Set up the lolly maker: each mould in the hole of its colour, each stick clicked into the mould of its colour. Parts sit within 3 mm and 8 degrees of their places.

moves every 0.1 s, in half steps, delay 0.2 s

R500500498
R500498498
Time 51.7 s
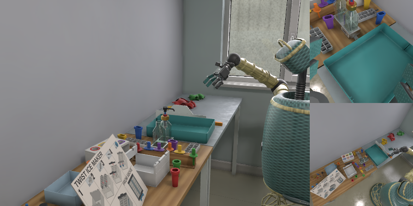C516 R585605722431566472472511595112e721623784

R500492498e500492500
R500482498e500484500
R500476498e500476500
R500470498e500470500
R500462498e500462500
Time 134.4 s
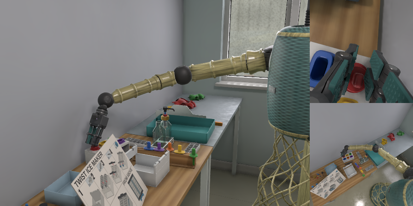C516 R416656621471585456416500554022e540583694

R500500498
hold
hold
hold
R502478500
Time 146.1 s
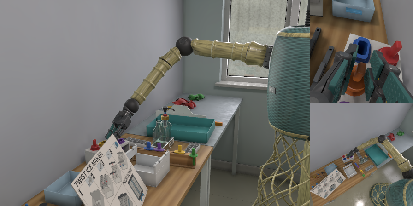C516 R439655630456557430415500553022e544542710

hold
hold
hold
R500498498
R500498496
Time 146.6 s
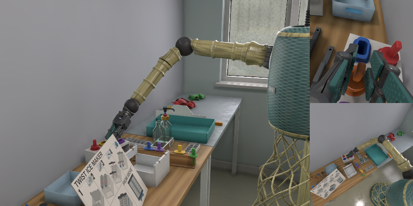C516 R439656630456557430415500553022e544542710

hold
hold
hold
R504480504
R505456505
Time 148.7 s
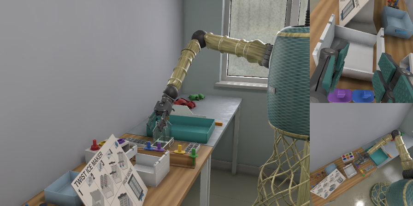C516 R504635619462558428411499546048e576539751

R604522478498494500500
R602532480498494500500
R598542480
R590546481500496500500
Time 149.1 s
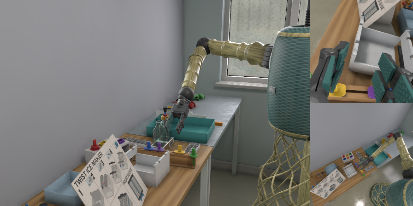C516 R527639615464558427410500543048e585553759

R577548483500496500500
R561542487
R543532491500498498500
R528520495
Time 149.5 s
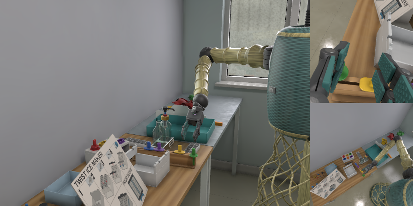C516 R545649611466558426409499541048e589567761

R514510496500498500500
hold
R500500498
hold
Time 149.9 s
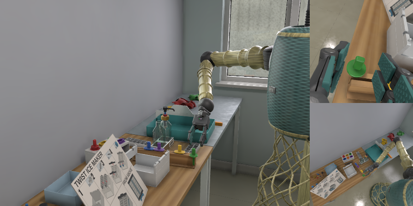C516 R550653610467558425408500540048e590570761

hold
hold
hold
R500500500
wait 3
R494510487504502500485
R489522475508504497500
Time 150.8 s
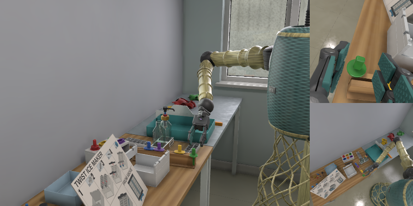C516 R550653610467558425408500540048e590570761

R486532467508502497500
R486532467506502499500
R489526475
R494518485
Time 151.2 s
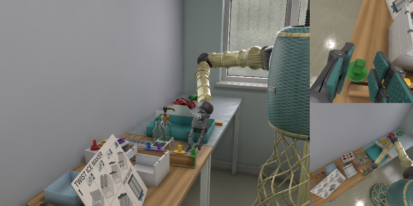C516 R547658605467562429409499541033e581574754

R497510492
R500504496
hold
R500498498500500500467
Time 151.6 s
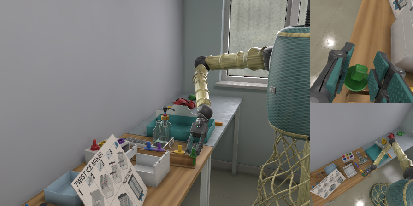C516 R546661602466562429409499542033e579576752

hold
hold
R502500502
hold
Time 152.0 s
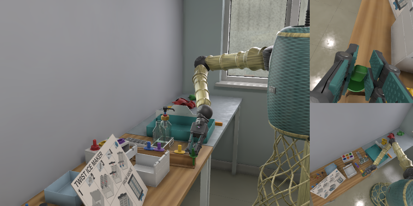C516 R546661602466562429409499542017e578576752

hold
hold
R500480498
R500456496
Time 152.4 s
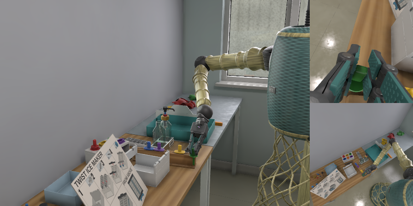C516 R546661602466562429409499542017e579576752

R500430496
R497412494
R486408500502504500500
R470416505500512500500
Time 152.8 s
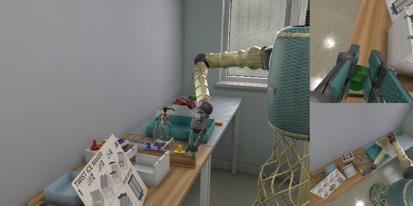C516 R546650602466562429409499542017e578566753

R446442518500522500500
R425472531500532500500
R414486538498536502500
R414490538498538502500
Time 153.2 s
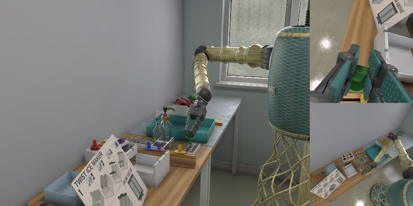C516 R537635605458563434415499553017e579559755

R416490540500538502500
R418492538500538502500
R416494538500538504500
R414496538500538504500
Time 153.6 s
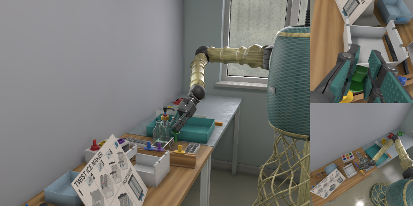C516 R519633613442562447432499574017e580561755

R416498538500538502500e480516480
R416498538500538502500
R416498538500538502500
R418500538500538502500
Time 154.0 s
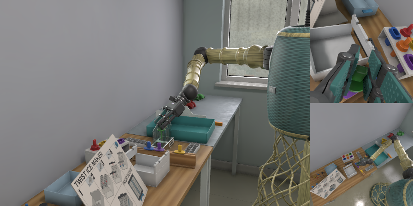C516 R501632622429561465455498589017e576563751

R418500538500538502500
R416502540500538502500
R418504538500538502500
R418506538500538502500e463514460
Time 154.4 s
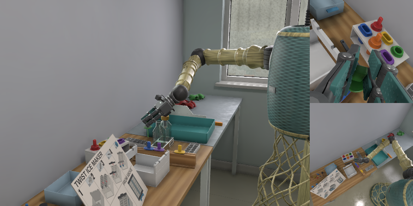C516 R483631630421560486481499598017e569564745

R418506538500538502500e463520456
R418510538500538502500
R418512540500538502500
R418516538500538502500
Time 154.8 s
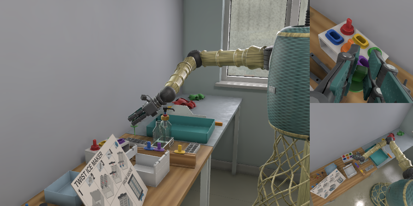C516 R465632639420559508509499600017e562566737

R420518536500538502500
R424520535500536502500
R433518532500530502500
R445514527500526502500
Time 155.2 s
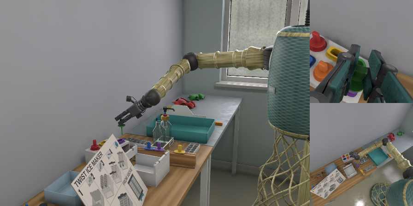C516 R447635647425559530537500593017e553569725

R461510515500518502500
R477508507502512502500
R488504503
hold
